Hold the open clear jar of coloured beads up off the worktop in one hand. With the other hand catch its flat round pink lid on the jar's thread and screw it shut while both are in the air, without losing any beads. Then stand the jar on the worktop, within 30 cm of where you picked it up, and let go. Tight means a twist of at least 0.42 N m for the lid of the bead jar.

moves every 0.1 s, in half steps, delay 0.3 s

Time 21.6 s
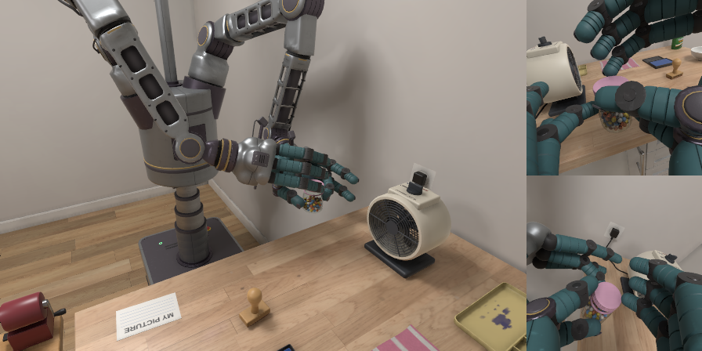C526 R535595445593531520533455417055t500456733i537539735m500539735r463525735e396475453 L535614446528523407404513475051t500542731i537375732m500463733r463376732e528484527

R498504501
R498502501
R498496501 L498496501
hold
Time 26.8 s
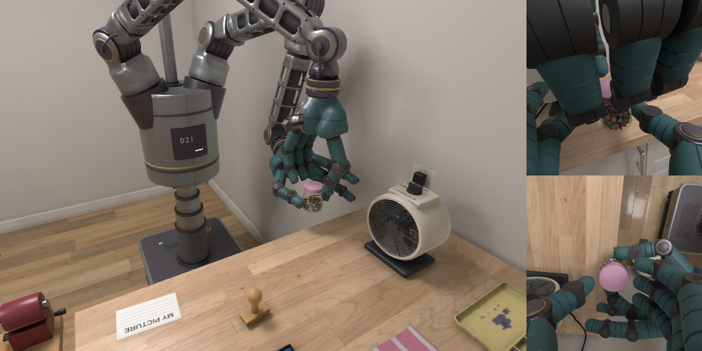C526 R537598444500600500442500581068t500450732i537547735m500547735r463547735e449463497 L535615446528523407404513475051t500542731i537375732m500463733r463376732e528484527

R493524494t500512500i500489500m500489500r500488500
R493522496t500504499i500498499m500498499r500498499
Rt500511498i500495499m500495499r500495499
R498496499t500518495i500492498m500491498r500492498
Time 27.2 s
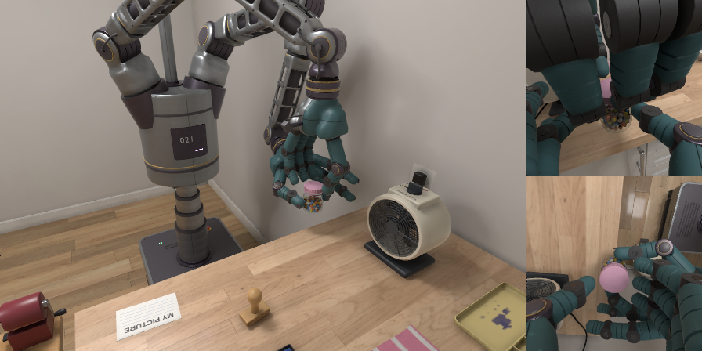C526 R537600444500600500442500582062t500453732i537543735m500543735r463544735e449463497 L535614446528523407404513475051t500542731i537375732m500463733r463376732e528484527

Rt500523492i500488497m500487497r500488497e510516501
R499496498t500519493m500485496
Rt500519494i500492498m500479495r500492498
Rt500515496i500496500r500496500
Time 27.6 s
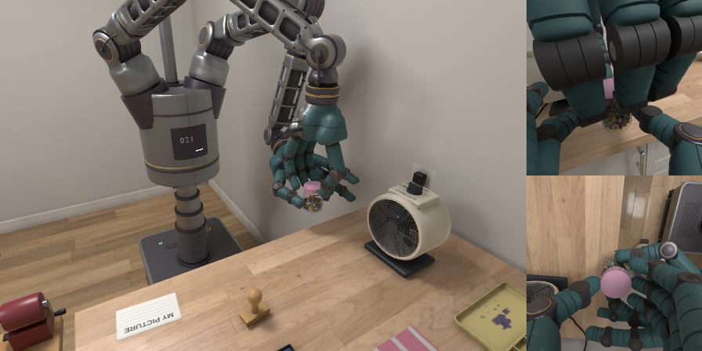C526 R537602443500600500442500582051t500462731i537537734m500541734r463537734e449465496 L535614446528523407404513475051t500542731i537375732m500463733r463376732e528484527

hold
Rt500512497i500500501m500481496
Rt500509498i500502501m500483497r500501501
Rt500507498i500503501m500484497r500503501
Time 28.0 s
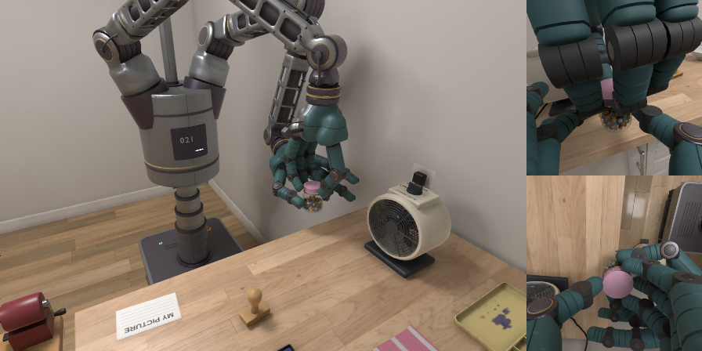C526 R537602443500600500442500582050t500466730i537526731m500544735r463526731e450466496 L535614446528523407404514475051t500542731i537375732m500463733r463376732e528484527

R496496501500506500500t500514496i500499500m500478495r500499500
R496496499500516500500t500519494i500496499m500477494r500497499
R496496499500536500500t500520494i500495499m500475494r500495499
R494496500500562500500t500520494i500496499m500474494r500495499
